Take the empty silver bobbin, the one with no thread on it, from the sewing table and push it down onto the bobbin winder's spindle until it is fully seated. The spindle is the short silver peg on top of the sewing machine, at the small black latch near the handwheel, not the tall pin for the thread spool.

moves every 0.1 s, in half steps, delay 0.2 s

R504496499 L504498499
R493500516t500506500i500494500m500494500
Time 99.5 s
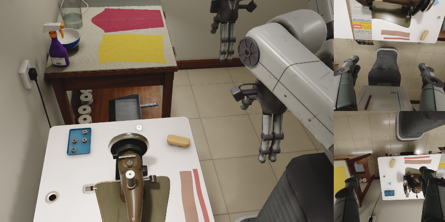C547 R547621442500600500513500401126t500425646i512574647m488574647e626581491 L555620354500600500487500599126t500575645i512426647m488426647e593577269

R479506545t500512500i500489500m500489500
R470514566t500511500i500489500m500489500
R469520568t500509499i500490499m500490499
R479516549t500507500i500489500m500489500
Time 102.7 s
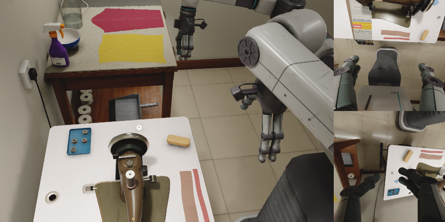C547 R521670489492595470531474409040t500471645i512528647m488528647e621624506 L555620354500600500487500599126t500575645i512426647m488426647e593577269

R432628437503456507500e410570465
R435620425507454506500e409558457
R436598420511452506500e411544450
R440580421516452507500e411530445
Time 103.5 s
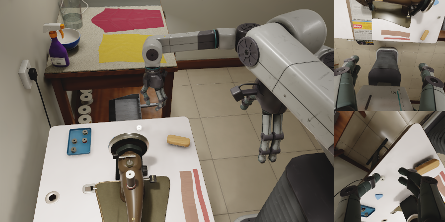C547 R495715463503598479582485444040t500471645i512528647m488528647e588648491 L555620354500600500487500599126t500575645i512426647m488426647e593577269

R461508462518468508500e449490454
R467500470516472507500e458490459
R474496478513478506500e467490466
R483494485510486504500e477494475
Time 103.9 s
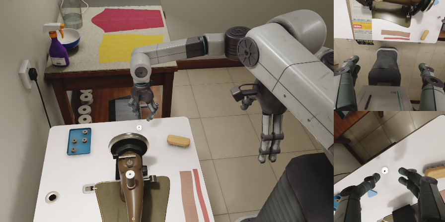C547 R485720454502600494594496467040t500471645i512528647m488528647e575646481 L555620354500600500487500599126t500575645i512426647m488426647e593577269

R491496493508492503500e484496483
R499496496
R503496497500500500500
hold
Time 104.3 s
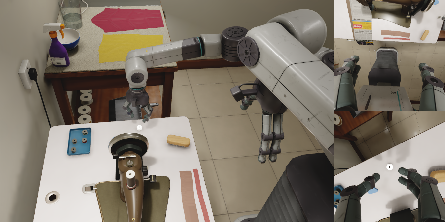C547 R481720452500600500597500476040t500471645i512528647m488528647e571644476 L555620354500600500487500599126t500575645i512426647m488426647e593577269

hold
hold
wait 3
R504510499t500503500i500497500m500497500
R503528497t500505500i500495500m500495500
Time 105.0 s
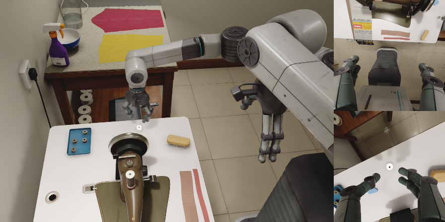C547 R481719452500600500597500475040t500471645i512528647m488528647e571644476 L555620354500600500487500599126t500575645i512426647m488426647e593577269

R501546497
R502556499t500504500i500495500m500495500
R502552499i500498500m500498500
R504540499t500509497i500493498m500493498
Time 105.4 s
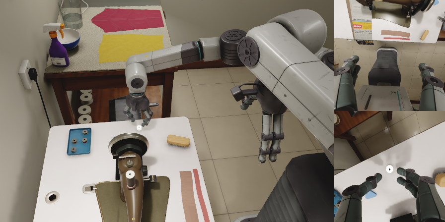C547 R481727452500600500597500475031t500476645i512524646m488524646e570647475 L555620354500600500487500599126t500575645i512426647m488426647e593577269

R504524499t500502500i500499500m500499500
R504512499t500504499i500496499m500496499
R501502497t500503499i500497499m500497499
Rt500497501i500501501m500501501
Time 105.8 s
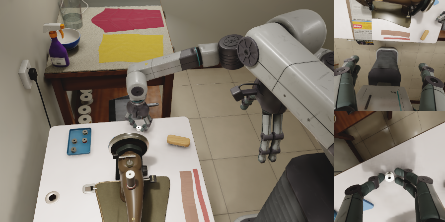C547 R481735452500600500597500475021t500481644i512519646m488519646e570651473 L555620354500600500487500599126t500575645i512426647m488426647e593577269

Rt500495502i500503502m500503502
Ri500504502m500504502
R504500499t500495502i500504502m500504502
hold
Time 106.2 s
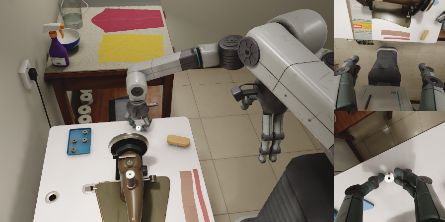C547 R481735452500600500597500475021t500480645i512518646m488518646e569651472 L556620354500600500487500599126t500575645i512426647m488426647e593577269

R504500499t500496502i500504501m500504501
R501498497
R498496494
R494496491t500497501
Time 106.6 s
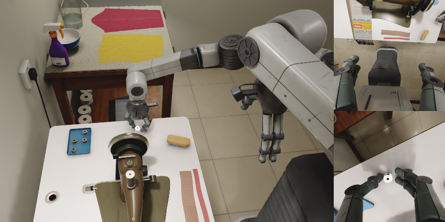C547 R481735452500600500597500475025t500478646i512521647m488521647e569651472 L556620354500600500487500599126t500575645i512426647m488426647e593577269

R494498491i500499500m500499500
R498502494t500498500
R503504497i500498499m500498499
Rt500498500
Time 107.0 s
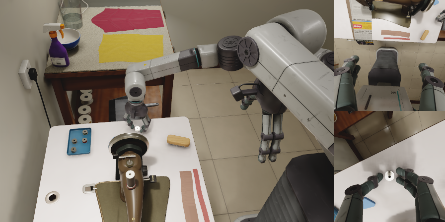C547 R479735451500600500597500475027t500478646i512522647m488522647e568651471 L555620354500600500487500599126t500575645i512426647m488426647e593577269

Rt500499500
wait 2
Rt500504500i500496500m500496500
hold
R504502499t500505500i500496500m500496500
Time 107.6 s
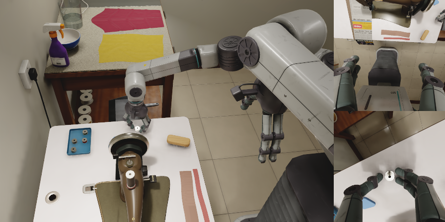C547 R479735450500600500597500475026t500477645i512520646m488521646e568651471 L555620354500600500487500599126t500575645i512426647m488426647e593577269

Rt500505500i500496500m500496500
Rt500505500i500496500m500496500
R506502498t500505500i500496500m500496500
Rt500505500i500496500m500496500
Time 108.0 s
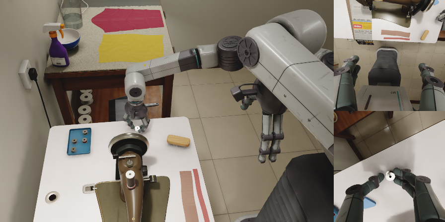C547 R479735450499600500597501475018t500481645i512516646m488516646e568651471 L555620354500600500487500599126t500575645i512426647m488426647e593577269

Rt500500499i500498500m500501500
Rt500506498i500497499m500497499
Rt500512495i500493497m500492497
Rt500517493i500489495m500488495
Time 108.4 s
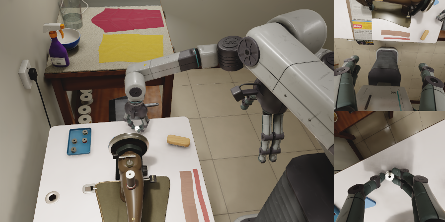C547 R479735450499600500597501475014t500483646i512513647m488514647e568651471 L556620354500600500487500599126t500575645i512426647m488426647e593577269

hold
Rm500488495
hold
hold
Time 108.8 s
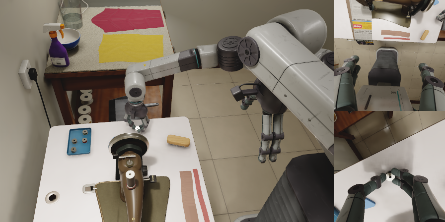C547 R479735450500600500597500475010t500485644i512512646m488513646e568651470 L556620354500600500487500599126t500575645i512426647m488426647e593577269

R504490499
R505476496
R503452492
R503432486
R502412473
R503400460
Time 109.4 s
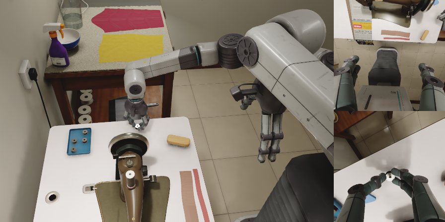C547 R479729450500600500597500475010t500485644i512512646m488513646e569649472 L555620354500600500487500599126t500575645i512426647m488426647e593577269

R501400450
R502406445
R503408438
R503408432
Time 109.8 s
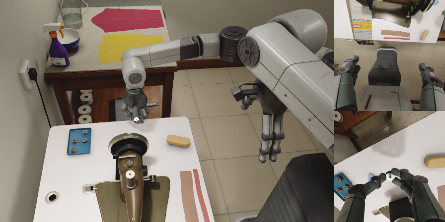C547 R479710441500600500597500475010t500485644i512512646m488513646e568642473 L556620354500600500487500599126t500575645i512426647m488426647e593577269

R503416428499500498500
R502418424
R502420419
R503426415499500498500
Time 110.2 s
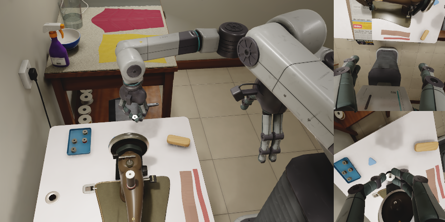C547 R480692427500600500597500475010t500485644i512512646m488513646e565636470 L555620354500600500487500599126t500575645i512426647m488426647e593577269

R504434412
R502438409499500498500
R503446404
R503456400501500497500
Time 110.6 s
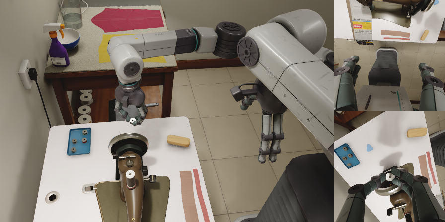C547 R480678409502600499597498475010t500485644i512512646m488513646e560630460 L555620354500600500487500599126t500575645i512426647m488426647e593577269

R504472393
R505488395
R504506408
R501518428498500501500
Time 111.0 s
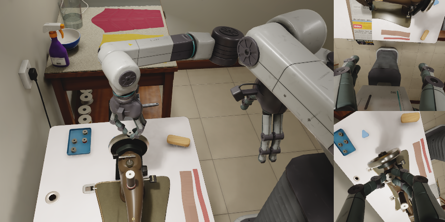C547 R480670388503600500597497475010t500485644i512512646m488513646e554626445 L555620354500600500487500599126t500575645i512426647m488426647e593577269

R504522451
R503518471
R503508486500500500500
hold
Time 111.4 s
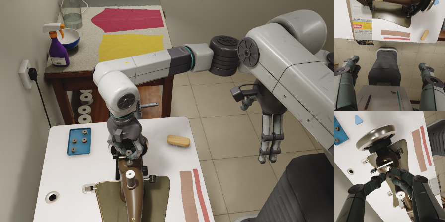C547 R480674374503600499597497475010t500485644i512512646m488513646e552627434 L555620354500600500487500599126t500575645i512426647m488426647e593577269

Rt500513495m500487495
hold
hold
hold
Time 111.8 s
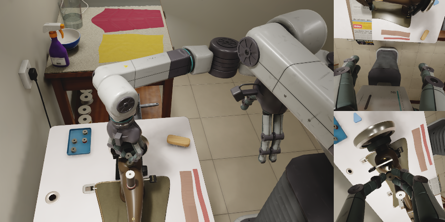C547 R480675373504600499597496475010t500485645i512512646m488513646e551628432 L556620354500600500487500599126t500575645i512426647m488426647e593577269

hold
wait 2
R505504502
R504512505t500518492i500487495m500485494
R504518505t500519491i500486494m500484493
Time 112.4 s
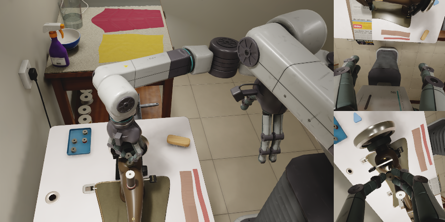C547 R480675373503600499597496475010t500485645i512511646m488512646e551628432 L555620354500600500486500599126t500575645i512426647m488426647e593577269

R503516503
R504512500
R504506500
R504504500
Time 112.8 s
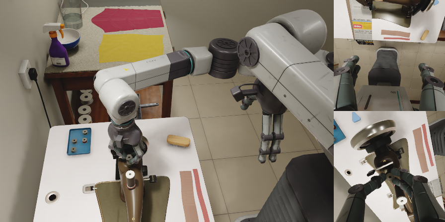C547 R480679374504600499597496475009t500485645i512511646m488512646e551629433 L555620354500600500487500599126t500575645i512426647m488426647e593577269

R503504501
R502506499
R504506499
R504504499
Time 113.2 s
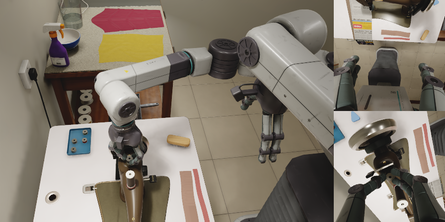C547 R480680374503600499597496475009t500486645i512511646m488512646e551630434 L556620354500600500487500599126t500575645i512426647m488426647e593577269

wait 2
R504498499t500514494i500490496m500488495
R504494499t500505499i500496499m500496499
R504490499t500499500i500501500m500501500
R504486499t500499500i500501500m500501500
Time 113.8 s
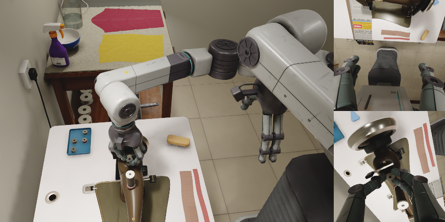C547 R480681374503600499597496475009t500485645i512511646m488512646e551631434 L555620354500600500487500599126t500575645i512426647m488426647e593577269

R502482499t500499499i500501499m500501499
R502480499
R501484497i500502500m500502500
R501486497t500500501i500503501
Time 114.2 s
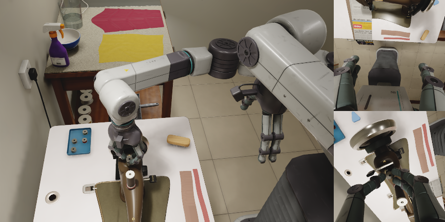C547 R480679374503600499597496475013t500483645i512513646m488514646e551630434 L555620354500600500487500599126t500575645i512426647m488426647e593577269

Rt500499501i500503501m500502501
hold
hold
Ri500501500m500501500
